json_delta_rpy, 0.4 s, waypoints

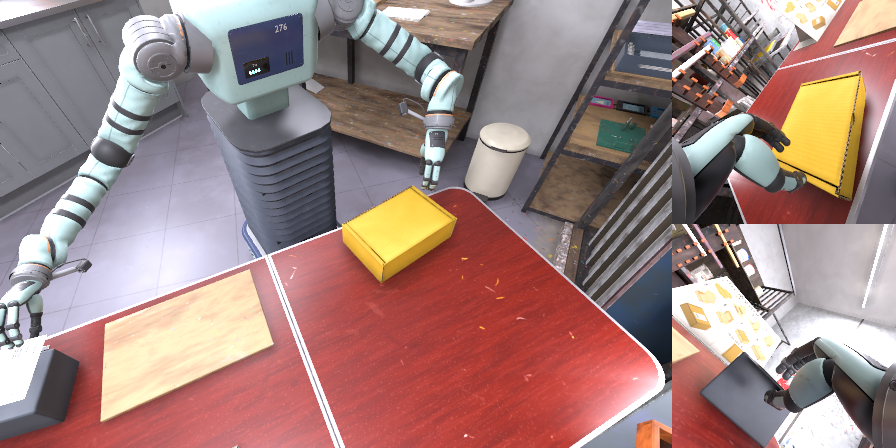R 374 -693 77, 78 -25 -57, 54 -17 82, 26, tips 13 20 105, 18 58 106, 4 59 105. L 524 167 133, -5 -7 -100, -83 56 0, 40, tips 13 -13 104, 18 -65 106, 4 -66 105. Base. Camera 905 -314 636, -57 34 -75, 55 83 -5

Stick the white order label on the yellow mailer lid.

{"right": {"position": {"x": 6.9, "y": -2.6, "z": -0.2}, "rotation": {"roll": 0.0, "pitch": 0.2, "yaw": -0.2}, "thumb": {"thumb_x": 0.1, "thumb_y": -0.3, "thumb_z": 0.1}, "index": {"index_x": 0.0, "index_y": 0.2, "index_z": 0.0}, "middle": {"middle_x": 0.0, "middle_y": 0.2, "middle_z": 0.1}}, "left": {"position": {"x": -0.4, "y": 1.0, "z": -0.1}, "thumb": {"thumb_x": 0.0, "thumb_y": -0.2, "thumb_z": 0.0}, "middle": {"middle_x": 0.0, "middle_y": 0.7, "middle_z": 0.2}}, "base": {"forward": -0.2, "left": -0.9, "turn_left": 0.0}}
